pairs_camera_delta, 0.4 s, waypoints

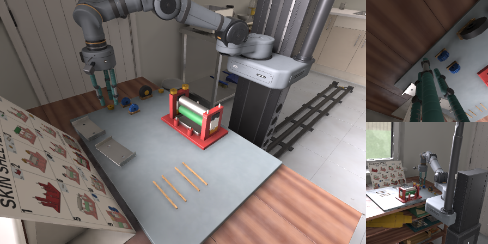R -286 -87 783, -1 80 60, 78 -37 51, 41. Base. Camera 467, 3 -80 -60

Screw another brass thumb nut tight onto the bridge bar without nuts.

position x=-3 y=+5 z=+2 rotation rx=-0.5 ry=-3.6 rz=-1.5
